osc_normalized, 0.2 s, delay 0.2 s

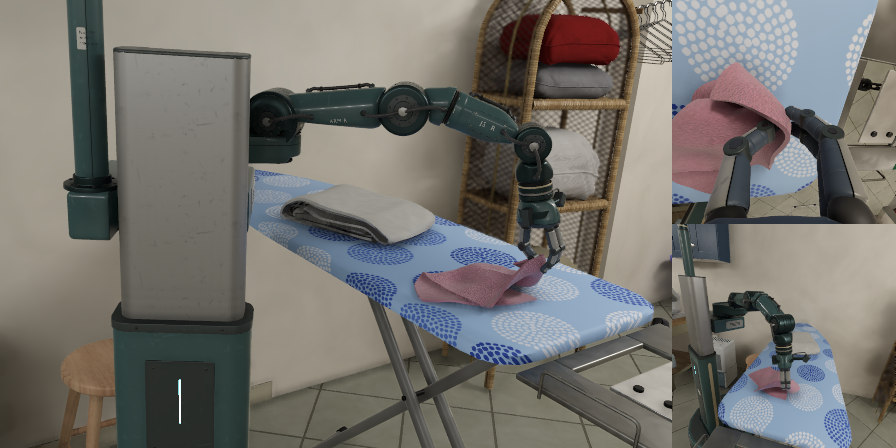R -14 -638 977, -4 -22 -98, -74 -65 17, 1, tips 0 -7 123, 10 7 123, -10 8 123. Camera -1167 -163 1385, 95 -8 -29, -6 -100 6

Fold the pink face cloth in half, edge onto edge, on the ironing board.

[0.052, 0.090, -0.006, 0.090, 0.013, -0.111, 1.00, 0.000, 0.000, 0.000, 0.000, 0.000, 0.000, 0.000, 0.000, 0.000]
